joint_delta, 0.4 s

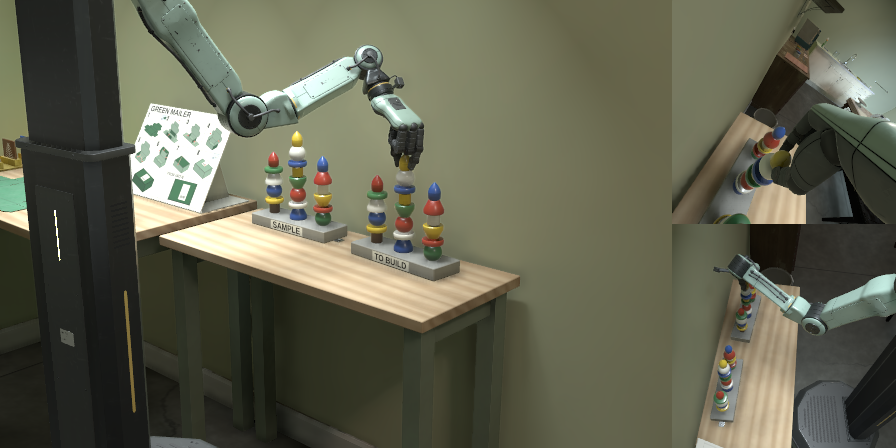R joints 27 28 86 -37 -102 67, 561 -372 262, 1 0 -100, -26 -97 0, 11, tips 19 35 148, 21 76 150, 8 54 75, -13 51 67. Torso joints 777. Camera -1237 -1545 738, 76 59 -28, 61 -79 0

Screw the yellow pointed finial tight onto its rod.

R491537438479453593489t506527491i505473490m500499501r500499501
